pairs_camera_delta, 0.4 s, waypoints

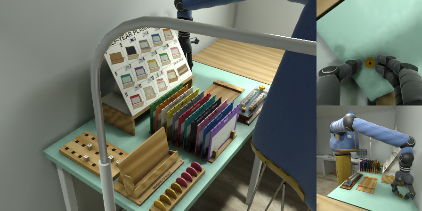R 129 -195 1787, 0 83 55, 33 52 -79, 35, tips 0 -29 177, 15 28 178, -15 28 178. Base. Camera 856, 0 -83 -56

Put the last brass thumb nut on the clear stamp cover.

position x=+0 y=+1 z=+1 rotation rx=+0.1 ry=+0.0 rz=+0.1 grip=-35 thumb thumb_x=+0 thumb_y=+27 thumb_z=-8 index index_x=+0 index_y=-23 index_z=-6 middle middle_x=+0 middle_y=-23 middle_z=-6 | base forward=+0 left=+0 turn_left=+0.0
